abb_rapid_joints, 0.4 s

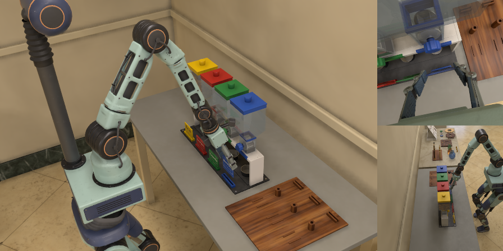R joints -12 31 -9 129 18 1 -13, 487 12 875, 33 -5 -94, -1 -100 5, 79. Torso joints 391. Base. Camera -153 -1119 1945, 32 76 -57, 89 -44 -8
MoveAbsJ [-11.9,31.3,-8.9,129.2,17.8,0.8,-12.7], vmax, fine, tool0;
g_MoveTo 78.7;
Set_torso [391.5];
Set_base [0.0,0.0,0.0];

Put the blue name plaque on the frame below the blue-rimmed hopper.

MoveAbsJ [-8.3,36.0,-4.8,128.9,17.4,-4.4,-12.8], vmax, fine, tool0;
g_MoveTo 73.1;
Set_base [0.2,0.2,0.0];
